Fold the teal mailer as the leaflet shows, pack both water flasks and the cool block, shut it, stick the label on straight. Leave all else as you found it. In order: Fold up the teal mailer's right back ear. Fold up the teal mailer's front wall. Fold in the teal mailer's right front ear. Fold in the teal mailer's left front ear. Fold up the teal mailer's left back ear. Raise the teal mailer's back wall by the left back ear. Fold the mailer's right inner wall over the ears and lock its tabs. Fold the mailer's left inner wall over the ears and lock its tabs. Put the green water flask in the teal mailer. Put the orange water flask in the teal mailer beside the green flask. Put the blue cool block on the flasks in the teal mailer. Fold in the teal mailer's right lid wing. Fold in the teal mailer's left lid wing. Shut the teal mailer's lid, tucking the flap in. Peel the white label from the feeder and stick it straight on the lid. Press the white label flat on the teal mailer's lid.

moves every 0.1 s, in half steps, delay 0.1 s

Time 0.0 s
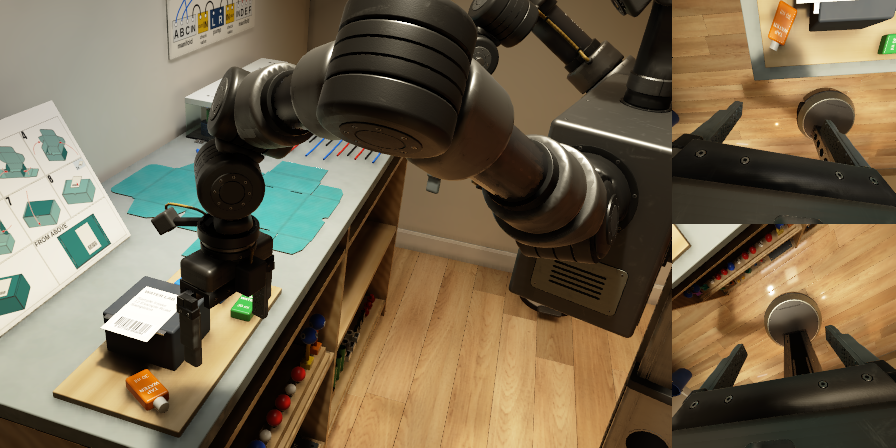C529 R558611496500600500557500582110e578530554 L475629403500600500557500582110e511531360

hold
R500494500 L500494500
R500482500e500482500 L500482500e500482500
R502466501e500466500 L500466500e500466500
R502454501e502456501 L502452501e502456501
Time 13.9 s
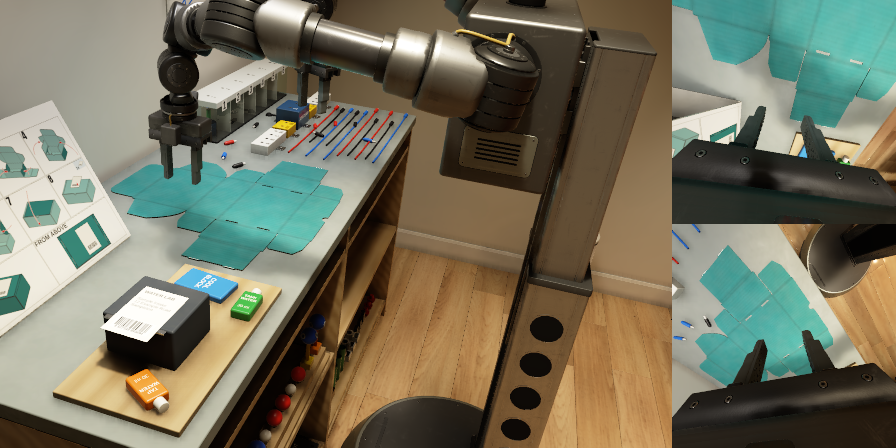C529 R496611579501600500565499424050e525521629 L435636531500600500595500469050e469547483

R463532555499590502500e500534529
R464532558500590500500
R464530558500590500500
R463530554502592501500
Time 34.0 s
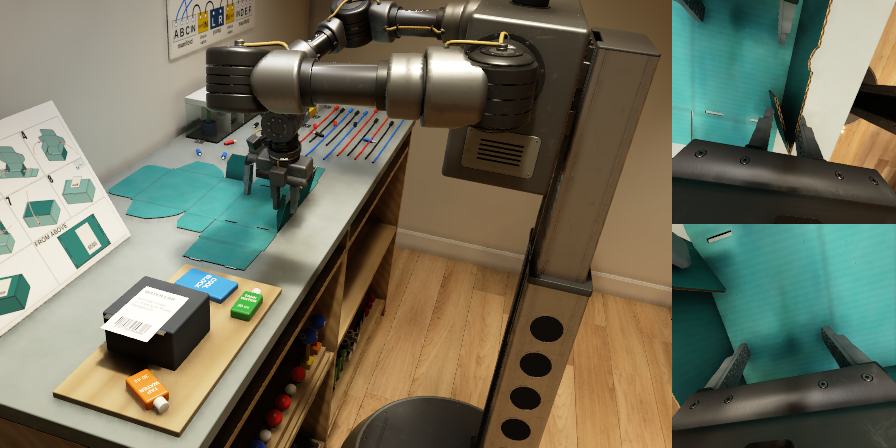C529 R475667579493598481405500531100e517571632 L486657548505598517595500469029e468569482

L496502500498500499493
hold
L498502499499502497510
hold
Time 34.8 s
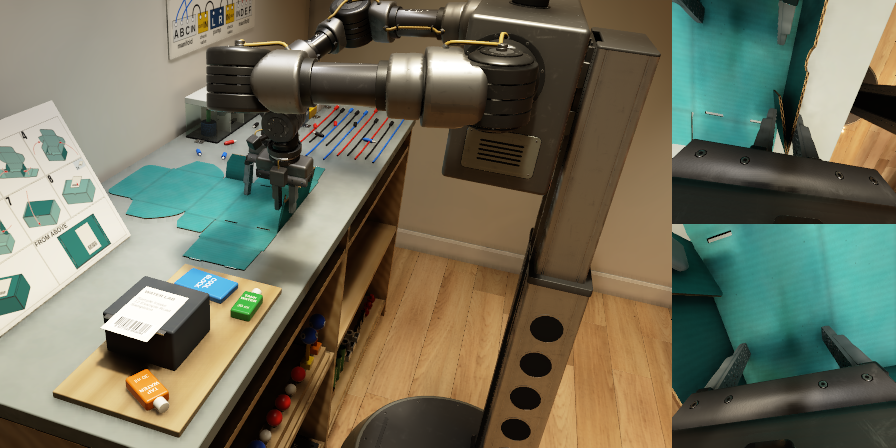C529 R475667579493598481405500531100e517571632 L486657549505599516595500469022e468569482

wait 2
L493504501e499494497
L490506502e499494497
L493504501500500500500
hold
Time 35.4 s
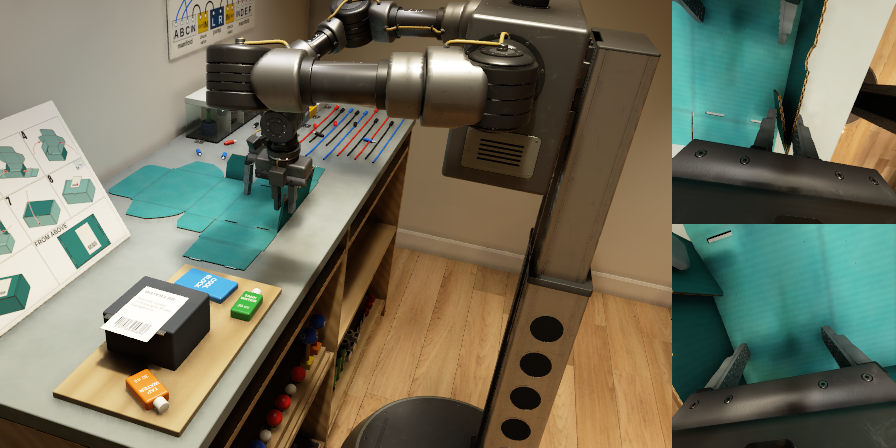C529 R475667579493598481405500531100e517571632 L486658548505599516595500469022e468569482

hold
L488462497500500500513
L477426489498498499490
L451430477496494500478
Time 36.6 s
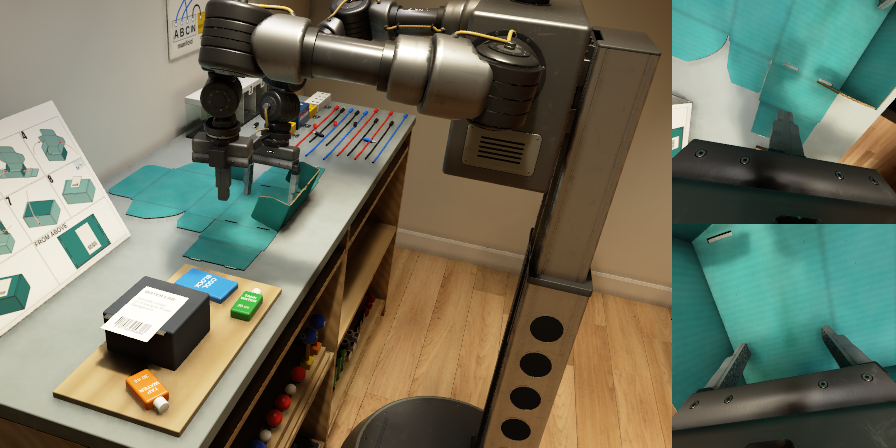C529 R475667579493598481405500531100e517571631 L453647534501600502599499488000e467555479

L425564500499492502500
L426564502499494502500
L430560502500494500500
L457550502
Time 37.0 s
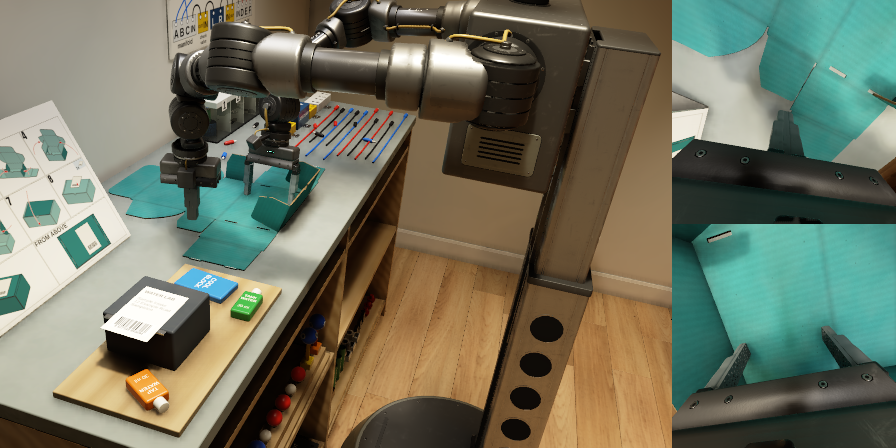C529 R475667579493598481405500531100e517571631 L437659533501600502600500494000e469564487

L483540503
L495532502
L497524505
L501514516
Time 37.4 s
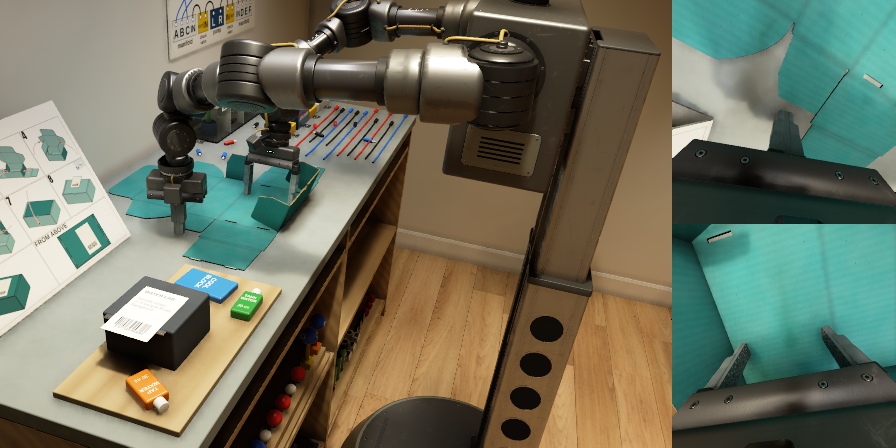C529 R475667579493598481405500531100e517571631 L432667533501600502600499496000e471571493

L504508524
L503506521
hold
L497498507
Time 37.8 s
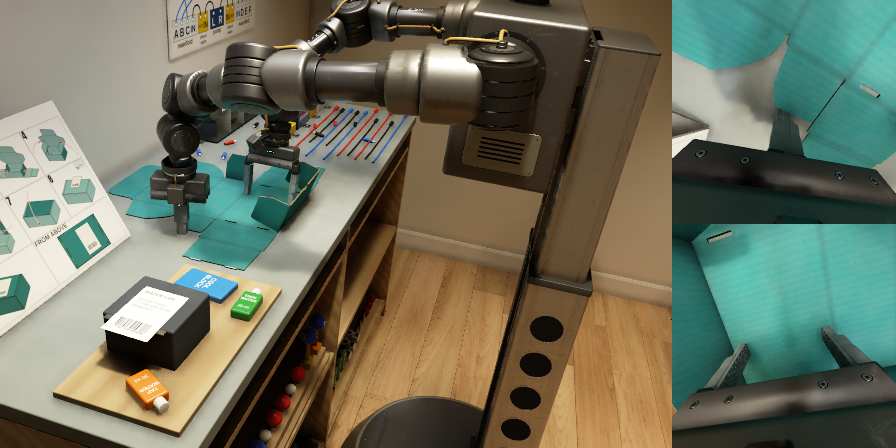C529 R475667579493598481405500531100e517571631 L433668535500600501600500496000e472573496

L497490507
L498480508
L499474511
L501470516
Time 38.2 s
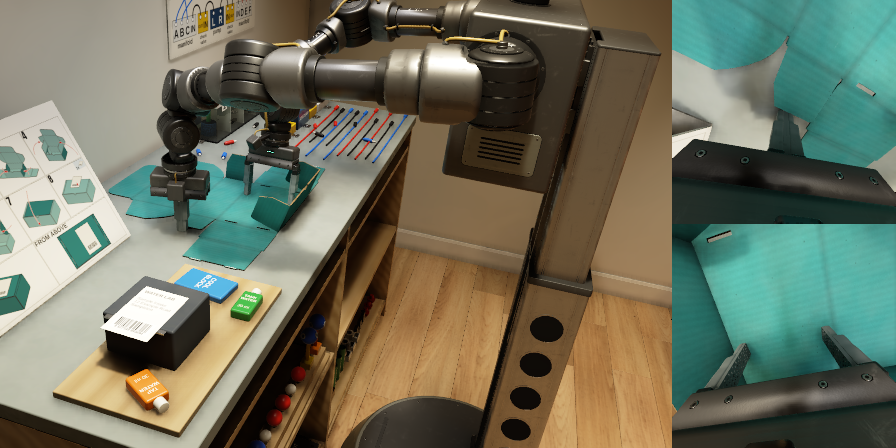C529 R475667579494598481405500531100e517571631 L433666536500600501600500496000e472571495

L502468523
L506468534
L511472547
L515482562504510500500
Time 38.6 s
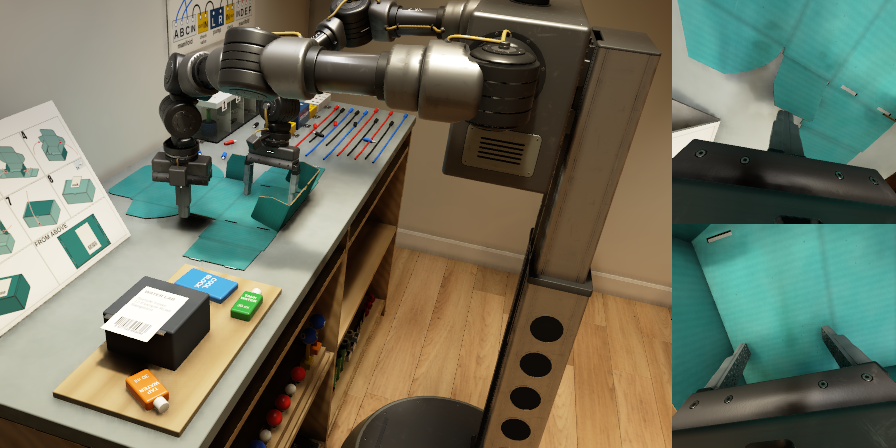C529 R475667579494598481405500531100e517571631 L434658538500600501600500496000e472566496

L517496572505520498500
L515508567508524497500
L510516558510522498500
L506528547510522498500
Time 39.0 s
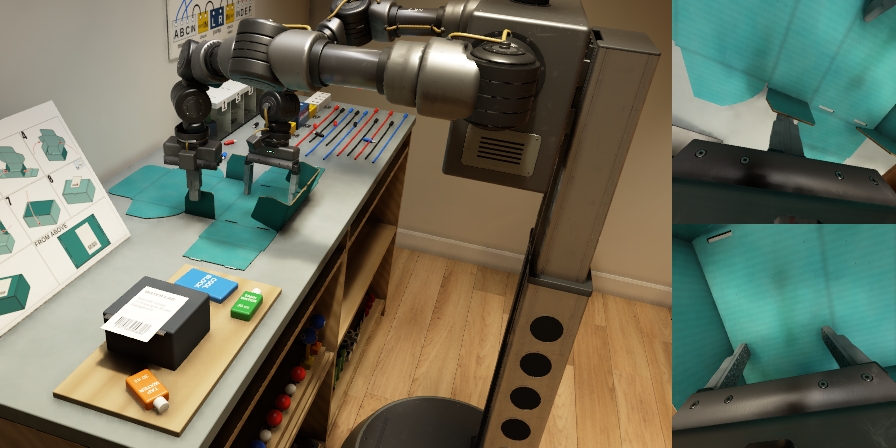C529 R475667579493598481405500531100e517571631 L437655550501600503599500486000e475565505

L507536541510522498500
L504538533506514501500
L501540525e518532528
L499538515496500500500e527530537
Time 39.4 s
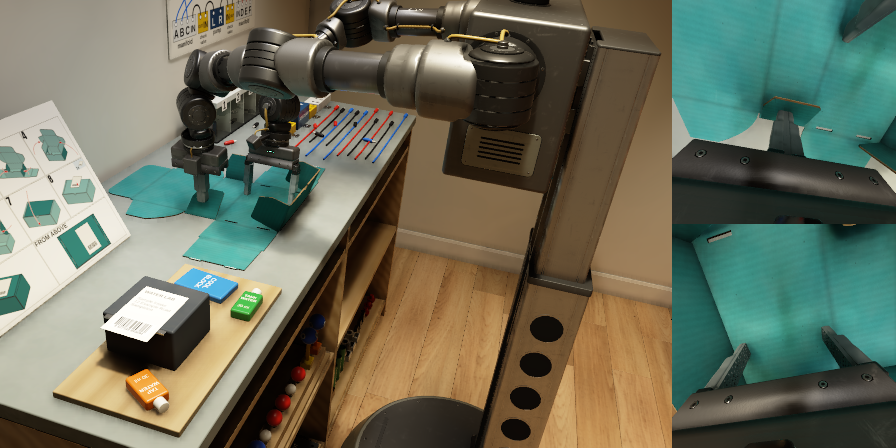C529 R475667579493598481405500531100e517571631 L440661559503599510596500471000e479570511

L498530508493500501500e528528540
L497516505e517518524
Le506508510
hold
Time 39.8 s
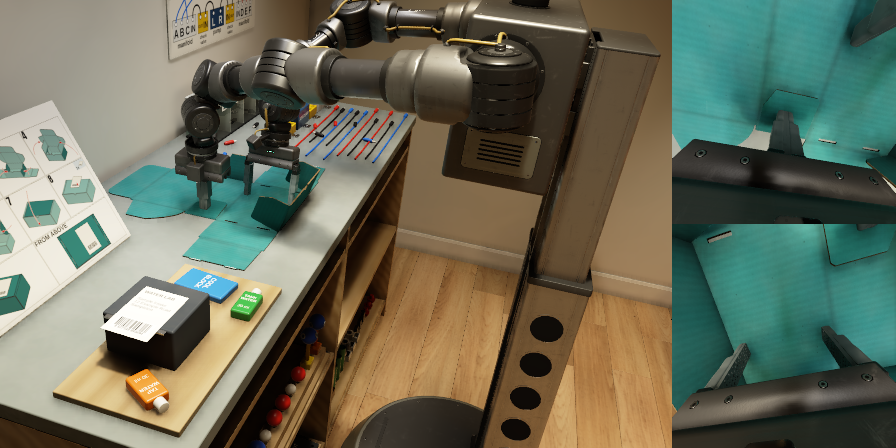C529 R475667579493598481405500531100e517571632 L441666562502600507595500470000e484576518

hold
L515480496498500499540
L534446489498500499540e447432430
L540422486500500500540
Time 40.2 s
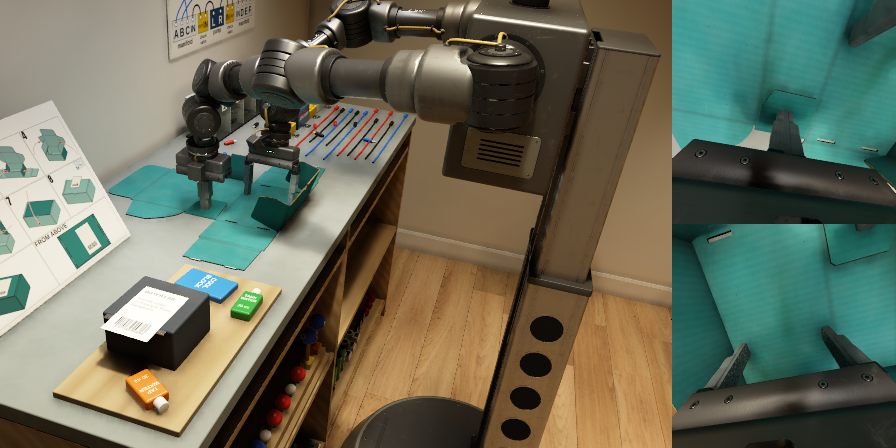C529 R475667579493598481405500531100e517571632 L442665561502600506595500470000e482574516

L537424482500500500540
L508438479495500496540
L473458474490500493540
L452490475486500491540
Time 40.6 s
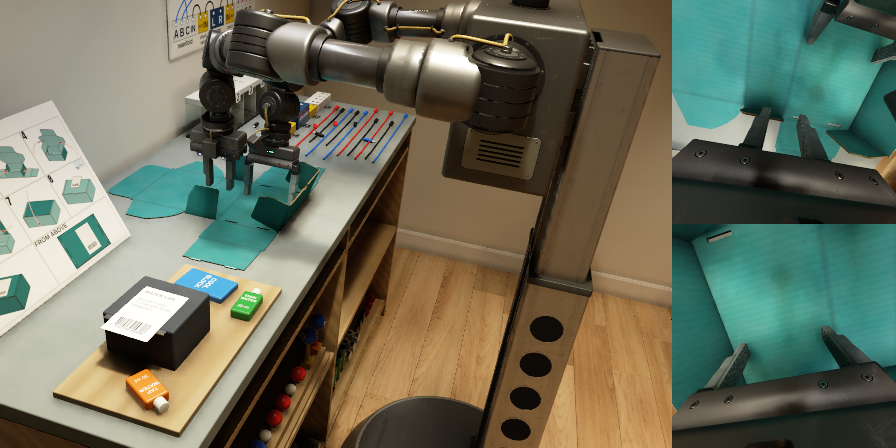C529 R475667579494598481405500531100e517571632 L449650558502600505595500470045e474560503

L450522479488500492540
L468550487
L489564495
L506546496498500499500
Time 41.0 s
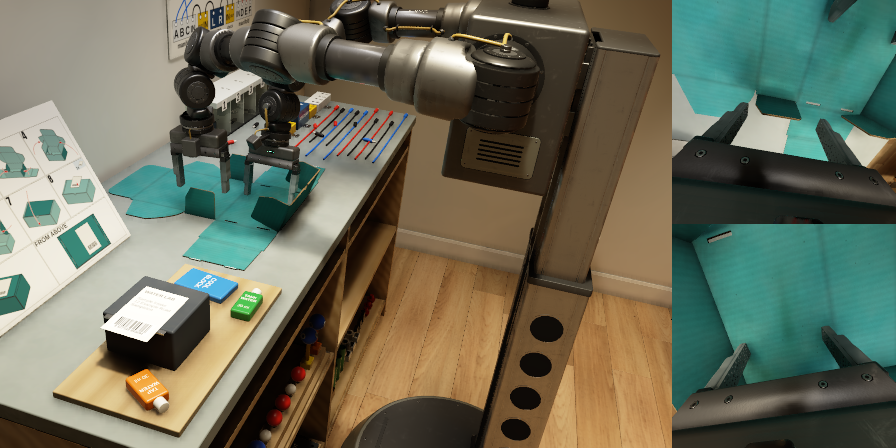C529 R475667579493598480405500531100e517571632 L441652553507600498595493470100e479565513

L513514495497500496500
L515486496498500495500
L520474496498500495500
L528468491497500492500
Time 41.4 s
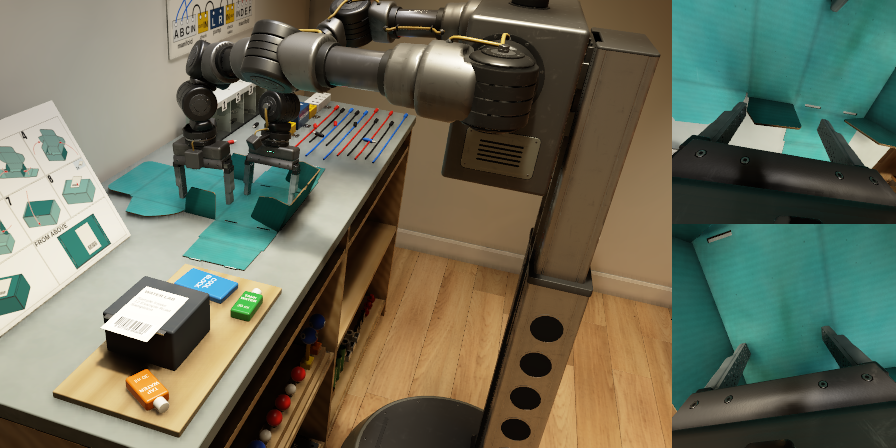C529 R475667579494598481405500531100e517571632 L444656552508600497595491470100e479567513

L535468488498500490500e481460466
L543476485496500489500e484460468
L550484484496500489500e485470466
R502530501 L554492484e486476464
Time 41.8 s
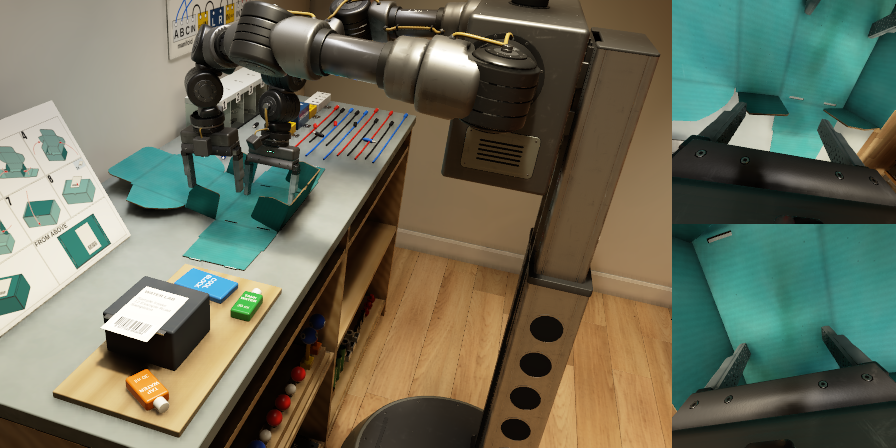C529 R475667579494598481405500531100e517571632 L450648550511599497595488471100e475558505

L555498482496500489500e488480470
L552508483
L550516484
L539524488500502496500
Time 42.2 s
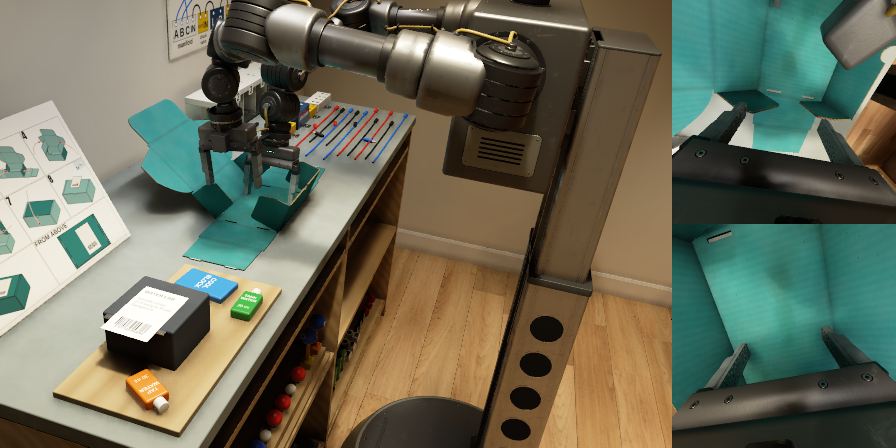C529 R475667579493598481405500531100e517571631 L460645547513599496595487471100e472552498

L529528490500502500495
L516528494502500505500
L504528497503500508481
L496528500503500508500
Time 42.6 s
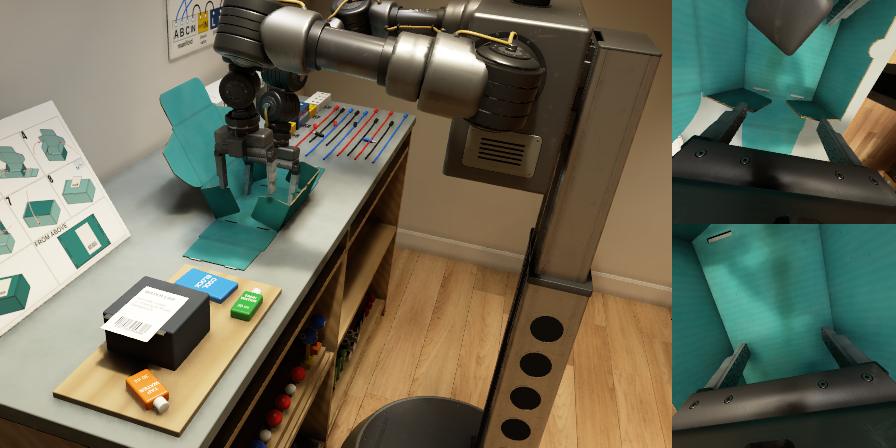C529 R475667579493598481405500531100e517571631 L466646545507600498595493471094e470553492

L492526503503500508485
L490528502
R502524501500500500460 L493526501501500498486
R502488505500500500460 L496528500499500497500
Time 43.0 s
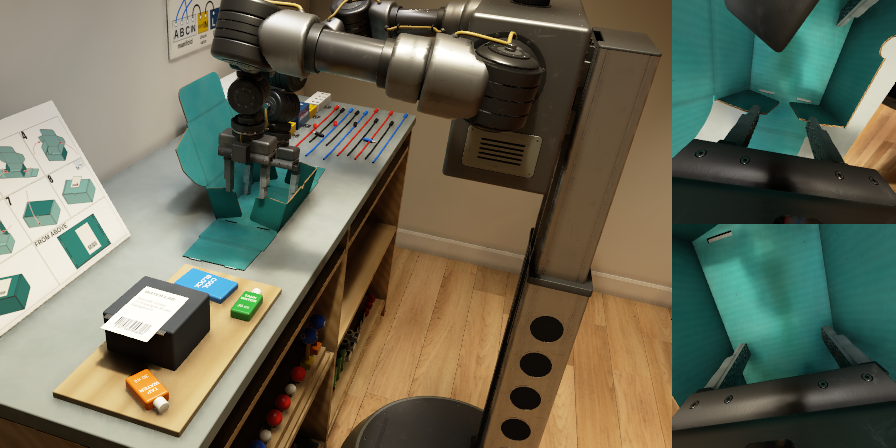C529 R475667579493598481405500531100e517571631 L465648546499600500596501470065e470554491

R500446509500500500460 L496526500
R490408511499500502460e506428520 L496528498
R495402515500500500460 L498530499
R502416532502502496460
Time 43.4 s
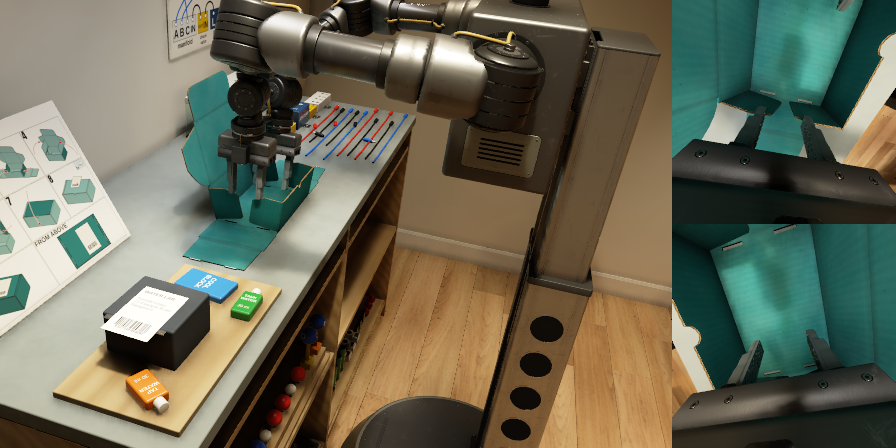C529 R475657581493598481405499531058e518563634 L465649546498600501596502471051e470554490

R512440554504504495460 L496530498
R522466579507506494471
R532488595510508494500
R533506602510510494500
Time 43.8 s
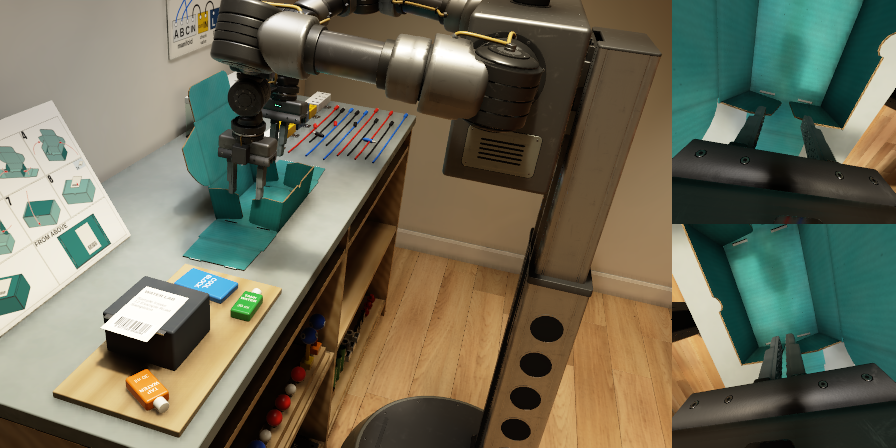C529 R479642591494599484406500534000e523552642 L465649546498600501596502471050e470555491

R533514602510510494500e540492546
R531526599510512494500
R528534595509514495500
R526540594506514496500
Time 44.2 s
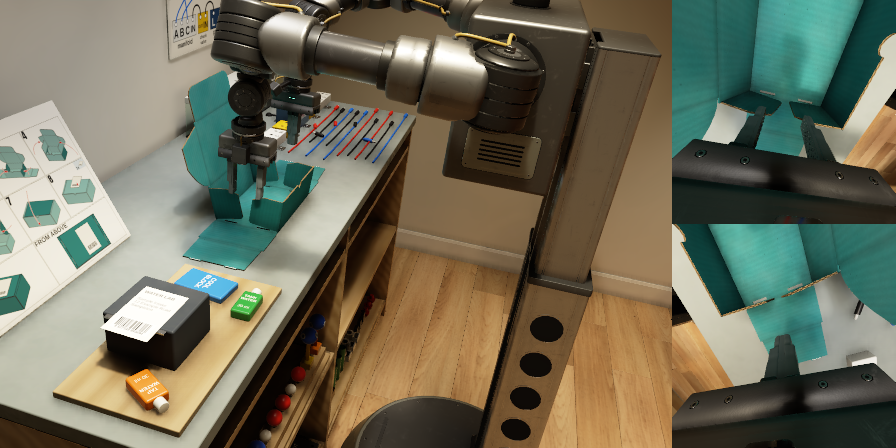C529 R487644612497600492409500541000e532551653 L465649546498600501596502471050e470555490

R527542593506514496500
R525542592506514496500
R523540586506514496500e532510526
R512526554e518506513
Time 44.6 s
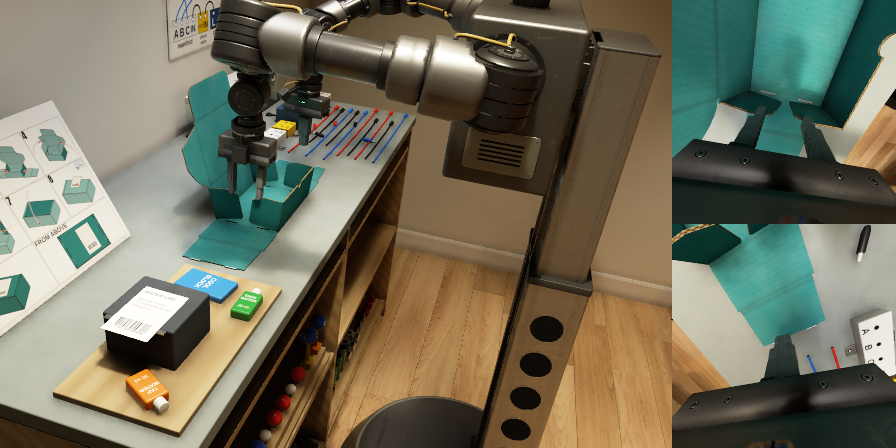C529 R494652632498600496414500550000e541556662 L465649546498600501596502471050e470555490

R500510518503502499500
hold
hold
hold
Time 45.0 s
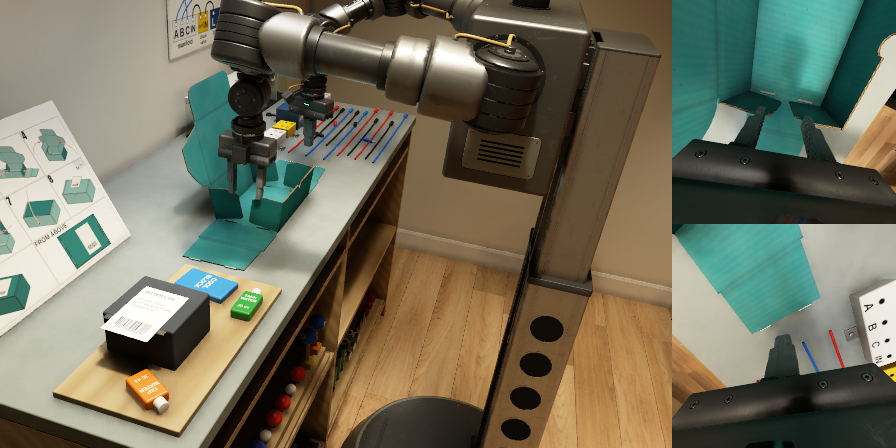C529 R496654639499600499416500554000e544556664 L465649546498600501596502471050e470555490

R495504502
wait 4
R493506501
hold
R493506501
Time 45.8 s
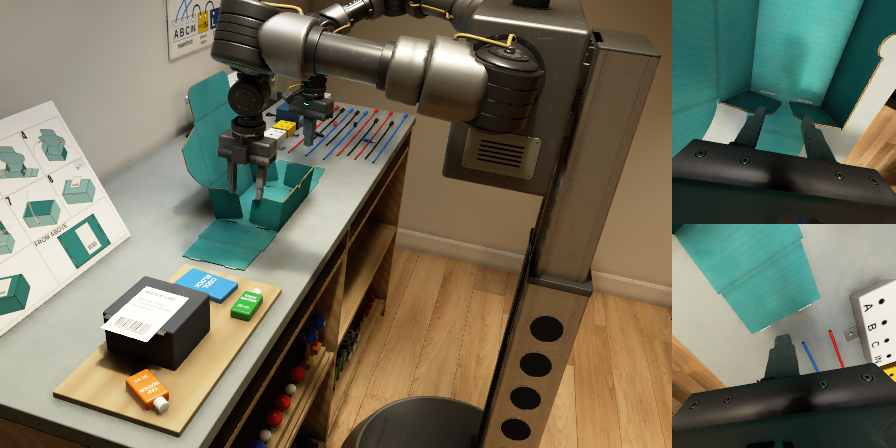C529 R496655639499600499416500554000e544556664 L465649546498600501596502471050e470555491

R493504501
hold
L496530498498500495494
L499532497
L501534498498500495485
L502534496
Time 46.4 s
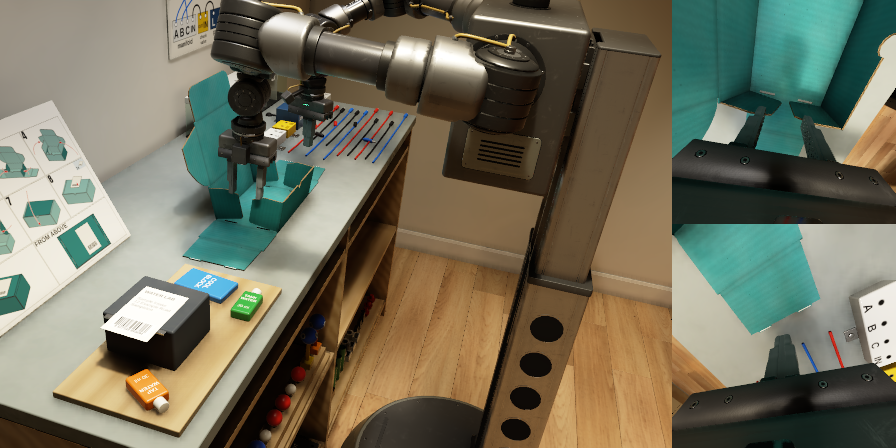C529 R496655638499600499416500554000e544557664 L465649546498600501596502471044e470555491

L502528496499500497500e499510502
L502528496
hold
hold
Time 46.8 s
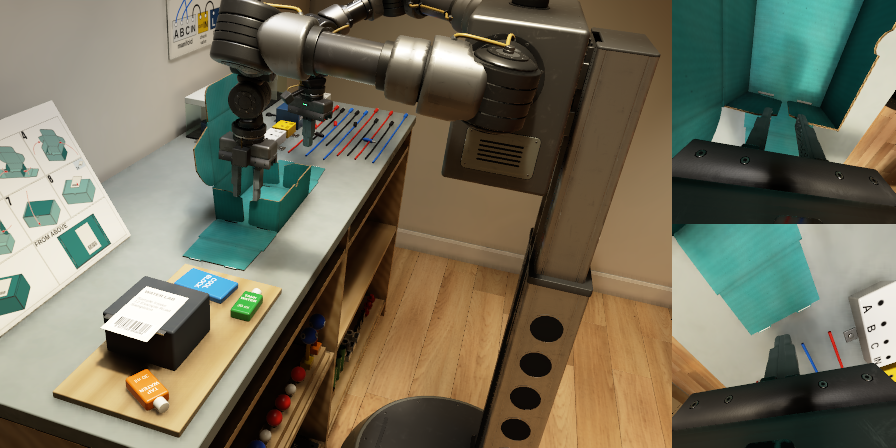C529 R496655639499600499416500554000e543557664 L465650546498600501596502471034e470555491

hold
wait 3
R496538503
R496570505
R496568503
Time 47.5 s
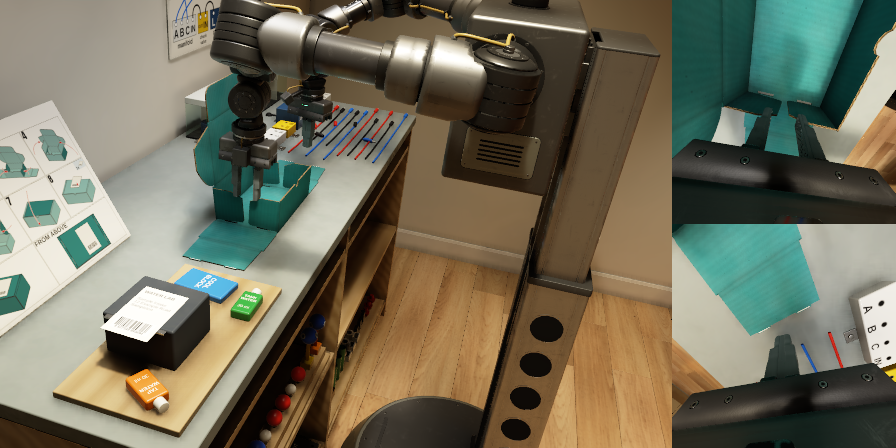C529 R496657639499600499416500554000e543558664 L465650546498600501596502471034e470555491

R495544502
R496526500
R496520498
R492512489
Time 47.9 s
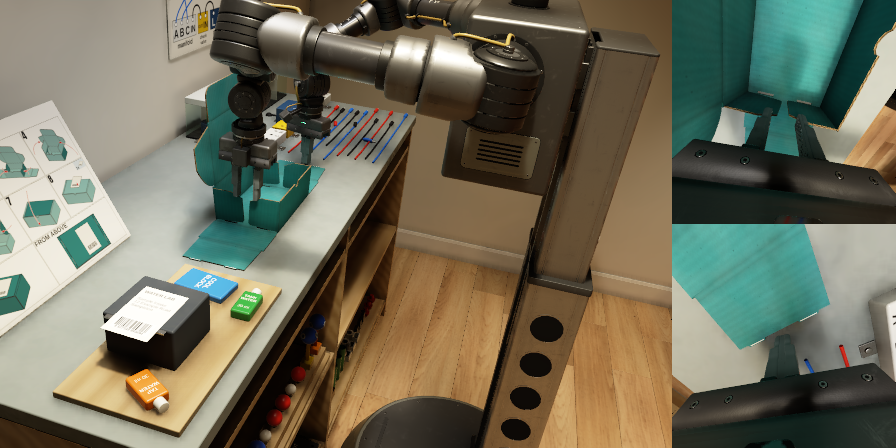C529 R496668639499600499416500554000e542565662 L465650546499600501596501471034e470555491

R490506480
R490508480498500499500
R492506489
R493500492
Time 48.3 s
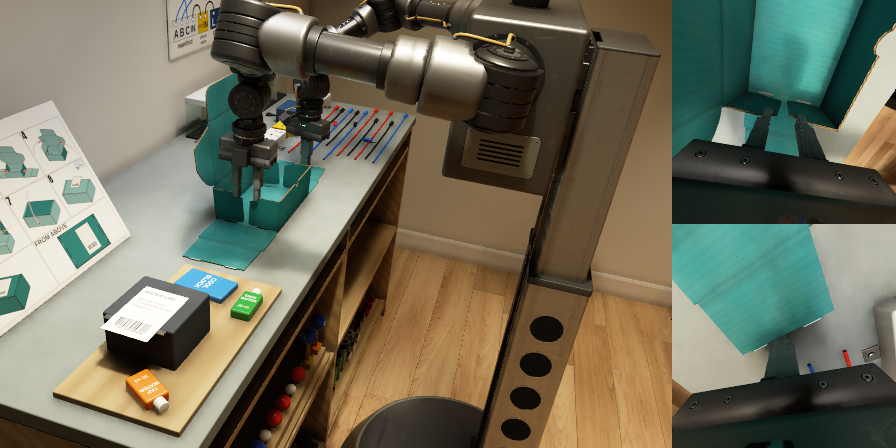C529 R495668637499600500416500554000e540566661 L465650546499600500596502471034e470555491

R494492490
R492478489
R491468487
R489464481e496470498
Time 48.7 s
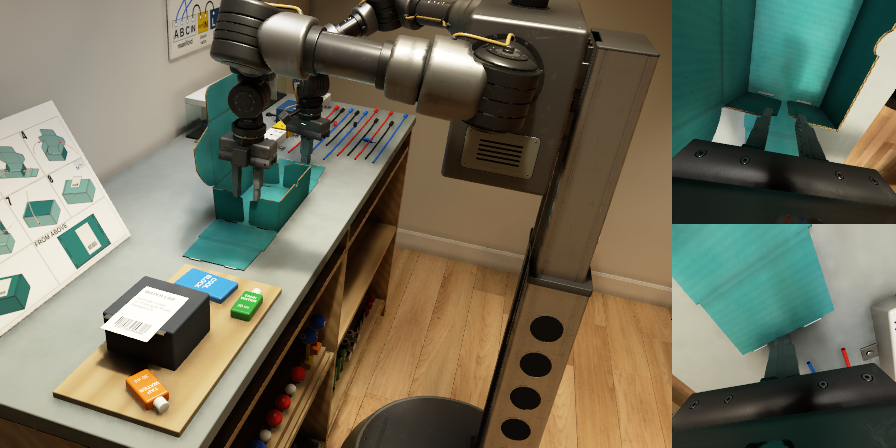C529 R495666637500600500416500554000e540565661 L465650546499600500596501471033e470555491

R487464476
R484468468496498500500
R483476461491498500500
R481478456480498504500
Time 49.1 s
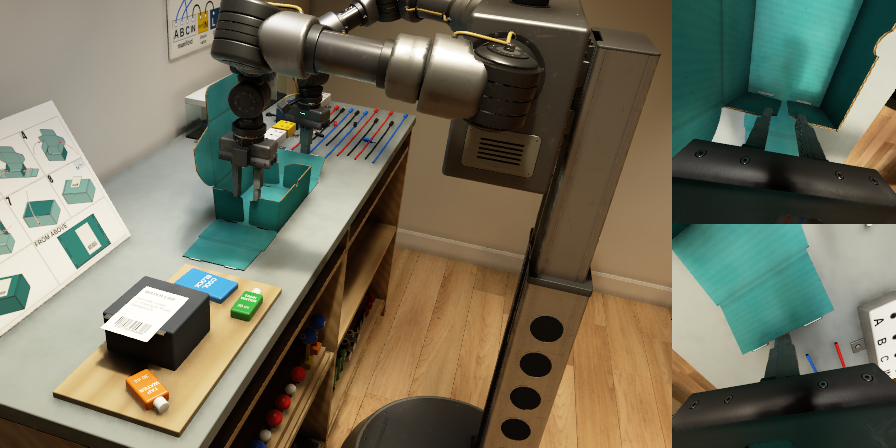C529 R494659635500600500416500554000e540559661 L465650546499600500596501471034e470555491

R481482451470498508500
R482498454466500511500
R486510464466500511500
R489514477464500510500
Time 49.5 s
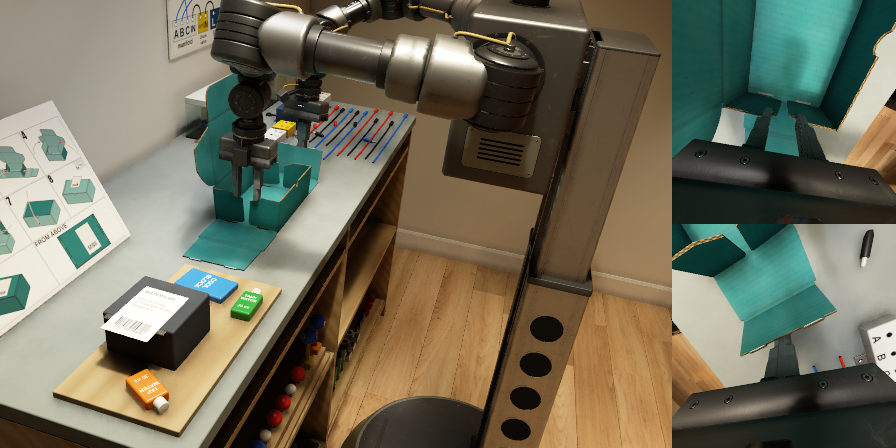C529 R492654626495598483415505552000e543559664 L466650546499600501596501471034e470555491

R490512484467500509500
R489492481479500508500
R488468474489500504500
R482452458499494502500
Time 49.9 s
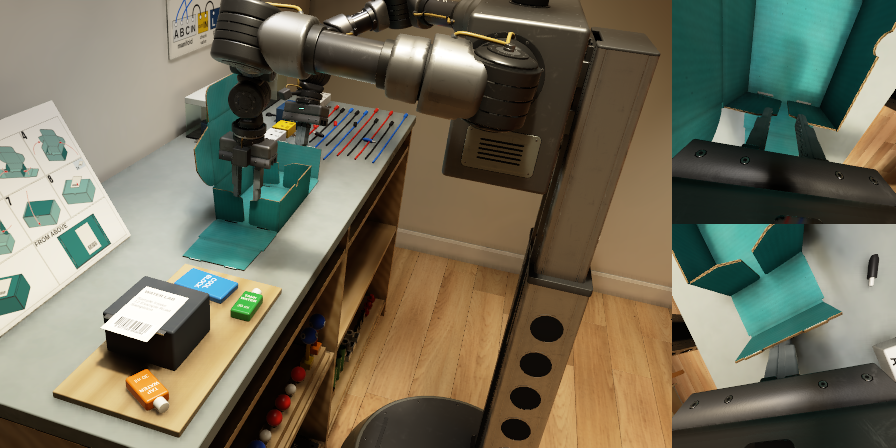C529 R491655622489592463414511551000e550565668 L466650546499600500596501471033e470555491

R477448447508490502500
R474454434513486502500e450460465
R472462429514484502500e441458452
R470474424515482501500
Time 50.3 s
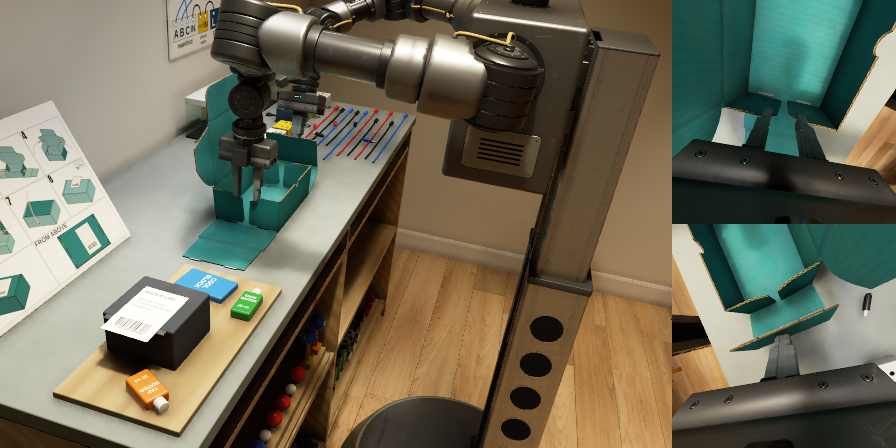C529 R487645612490593465411507545000e544559664 L466650546499600501596502471034e470555491

R469486421515480501500
R470500424514482502500
R470510428513484502500
R472518438517490497500
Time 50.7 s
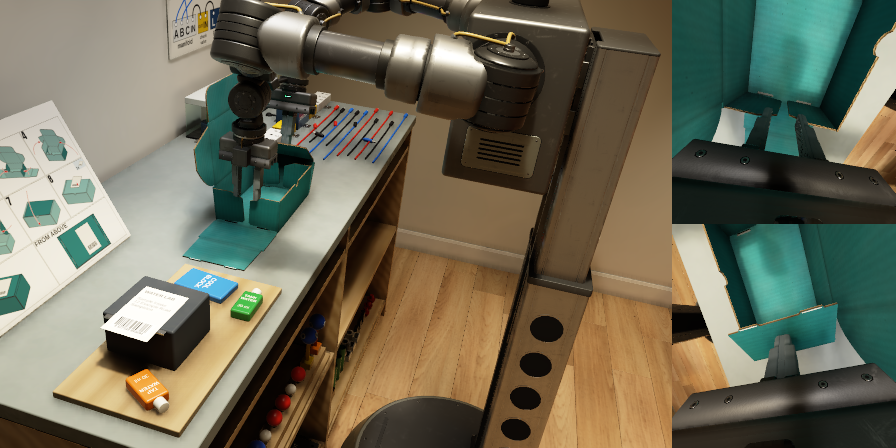C529 R482641596493596474406502533000e531553652 L466650546499600501596501471034e470555491

R474524452520496494500
R475530468523498493500
R479536483525500494500
R481538493525502503500
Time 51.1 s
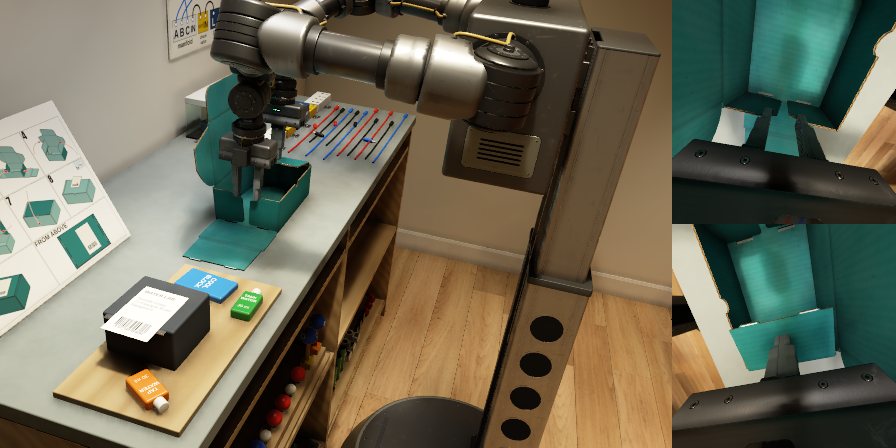C529 R478644586496599486404500529000e519553635 L466650546499600501596501471034e470555491

R482540500523502513500e480508457
R485540508517500521500
R484538515510500525500
R484538519508500526500
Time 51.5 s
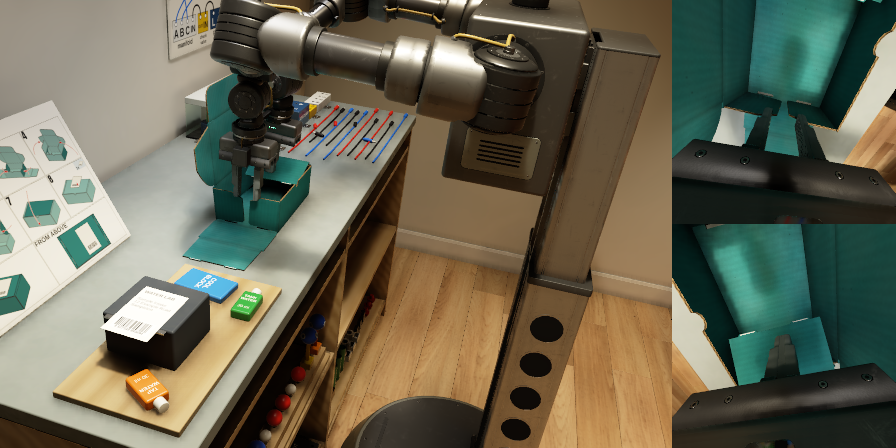C529 R475652585489599504405488529000e514555625 L466650546499600501596502471034e470555491

R487536523508500526500
R491530529505500518500
R495528538503500508500
R498522537501500503500
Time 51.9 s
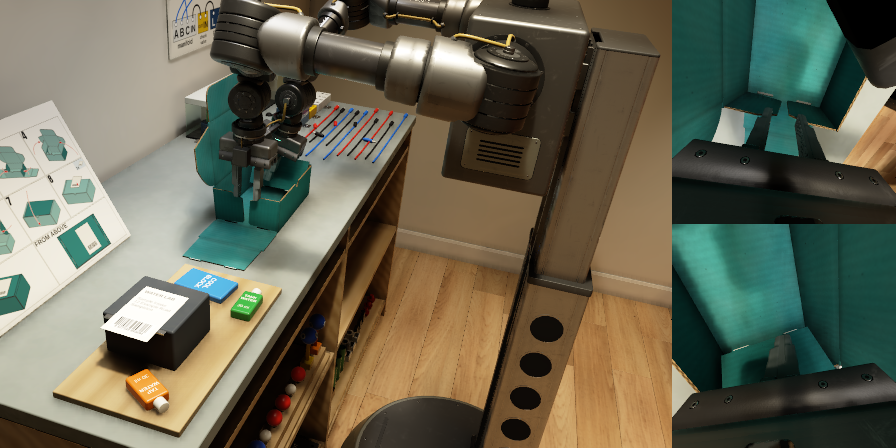C529 R473659589472596509408471528000e515560629 L466650546499600501596501471033e470555491

R500518533
R503516526
R502514523
hold
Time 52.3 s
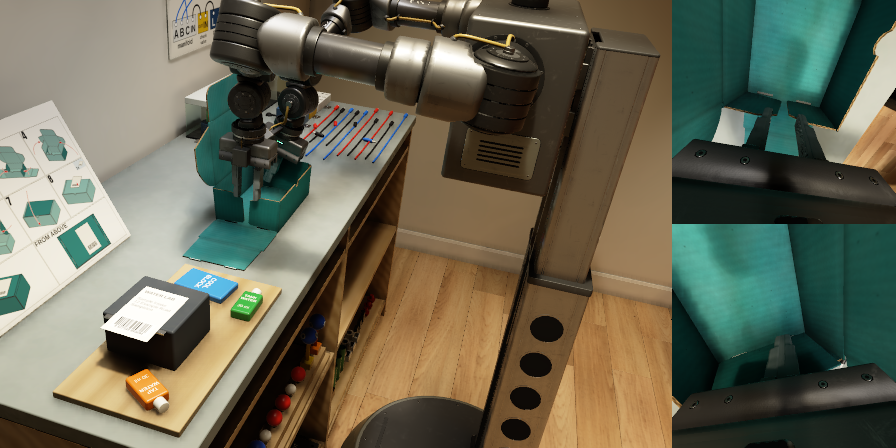C529 R473661593470595508409469528000e517562633 L466650546499600501596501471033e470555491

R500510513
R500514513
R501520512
R500526513
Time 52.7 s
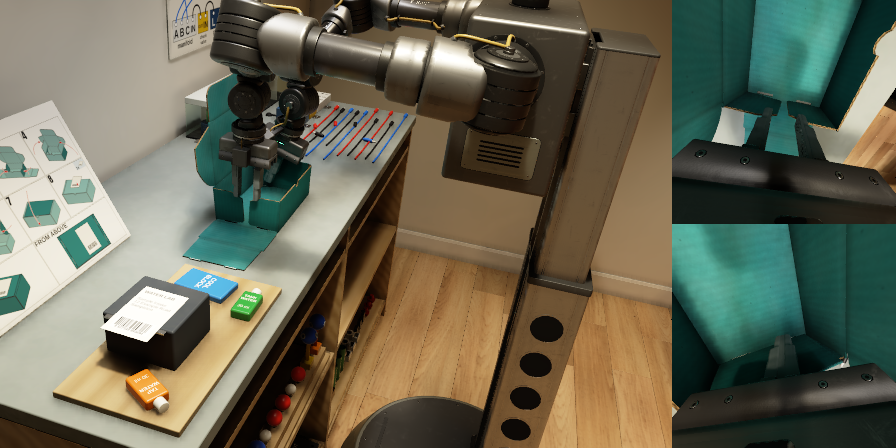C529 R473662594470595508409469528000e518563634 L466650546499600501596501471033e470555491

R500526513
R498528513
R498532513e501516498
R498534513e502516501
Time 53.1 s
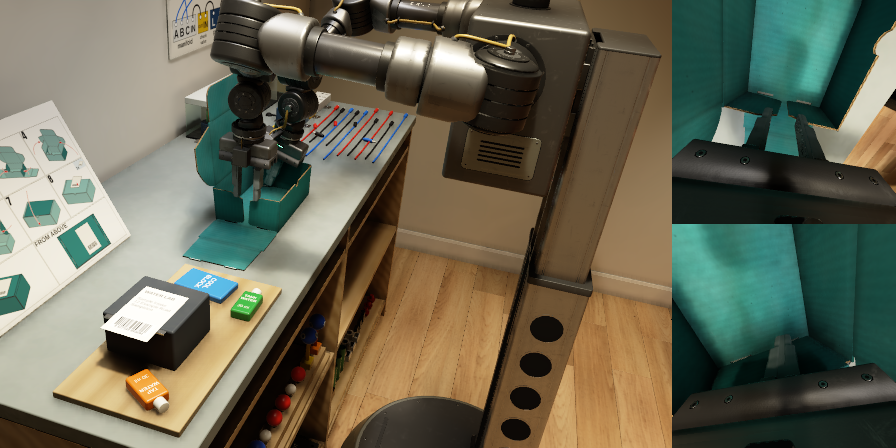C529 R474664594472596509409470528000e517564633 L466650546499600501596502471033e470555491

R497536512
hold
hold
hold
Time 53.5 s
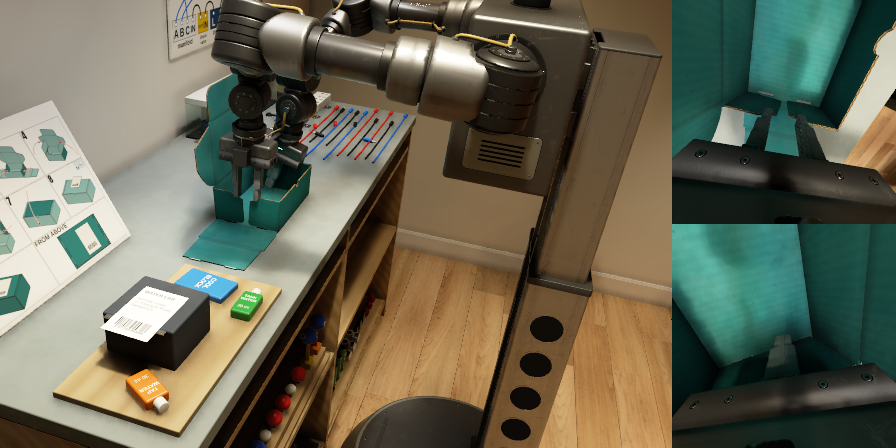C529 R474665594475596509408473528000e517565632 L466650546498600501596502471033e470555491

hold
R498512499494498499540 L498500495
R501494483487498490540 L494474484499500497467
R502482468482498487540 L487468454501494498500
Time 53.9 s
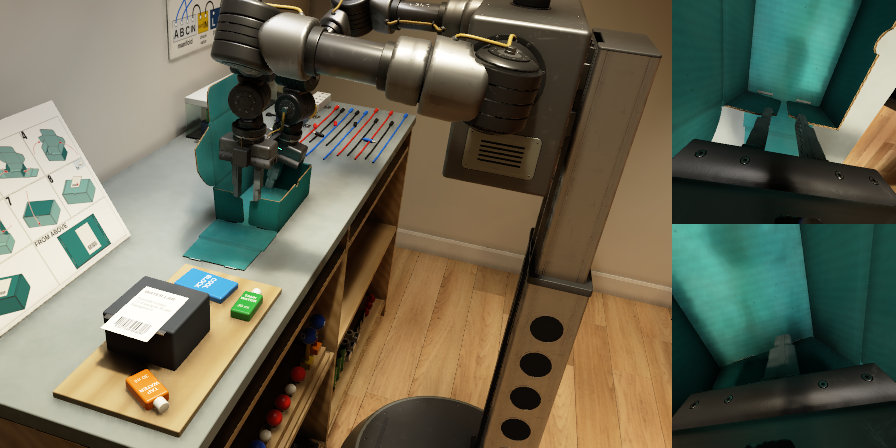C529 R474666594476597509408475528000e517565632 L466650545499600501596501471033e470554491

R509474458479498483540 L481472418501486498500
R510484451478498481540 L477486394503480499500
R504502455478498481540 L473502390503478499500e491496398
R501520474485498489540 L470524395501480498500
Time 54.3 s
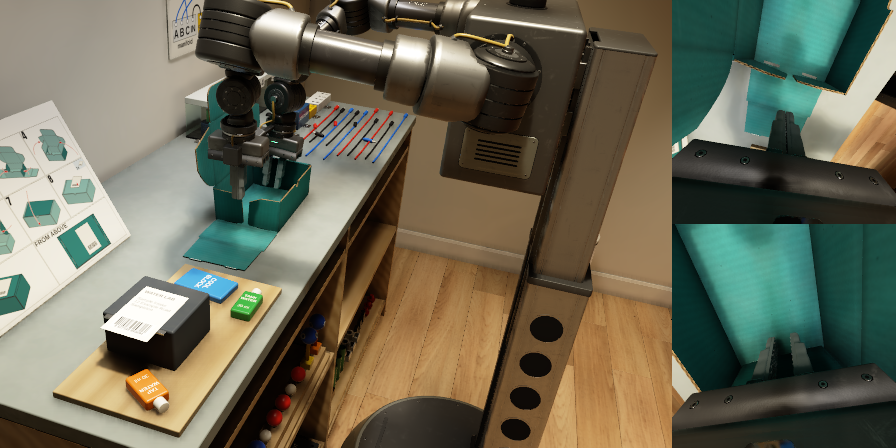C529 R476662586491599493405493530026e517564632 L462644530500600501598500479000e467551474

R499528493494500495539 L469538403500484500500
R500526500498500499500 L472546405498484499500
R501518498 L478546412498486499500
R501514498 L485530442500490500500
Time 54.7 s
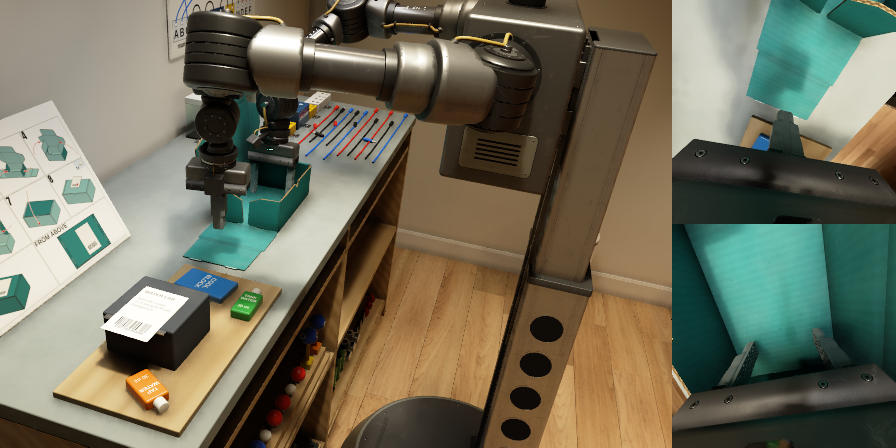C529 R476667583497599487404501529080e516568630 L455651509500600502600500493000e467555454

R501518498
R502524501 L497502501
R502528501 L498502504
hold
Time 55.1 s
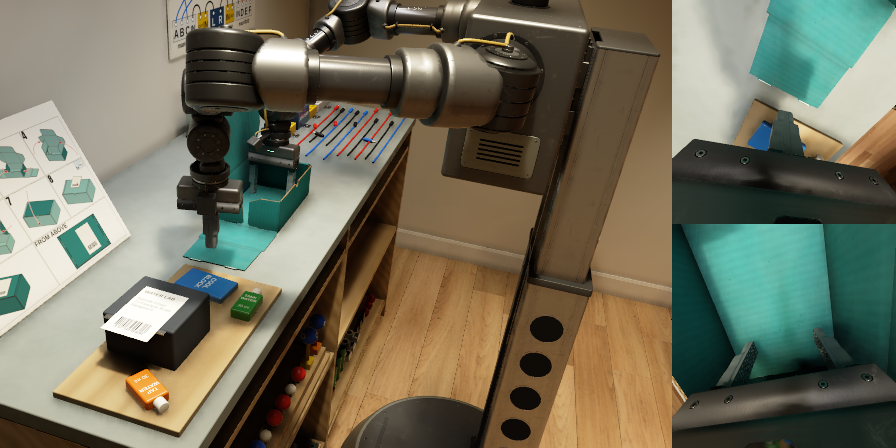C529 R476667583496599487404500529079e516569630 L454655501500600502600500497000e467557448

hold
hold
hold
hold
